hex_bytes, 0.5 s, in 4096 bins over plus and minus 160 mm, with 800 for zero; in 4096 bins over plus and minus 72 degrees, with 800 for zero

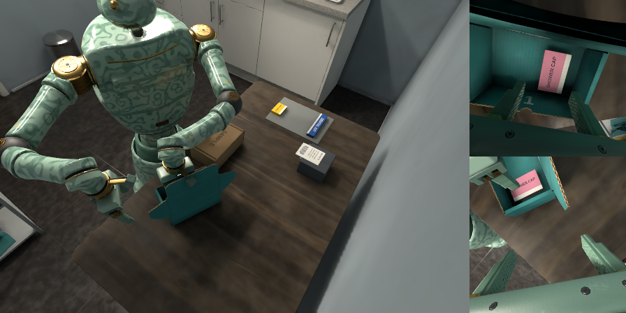R -296 760 398, 23 97 13, 36 4 -93, 96. L -161 839 510, 0 100 -1, -87 -1 -50, 66. Base. Camera 945, 3 79 61, 100 -4 0

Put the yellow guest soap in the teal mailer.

8008008008008008001FA58C2047977FE7FA9635FD800800800
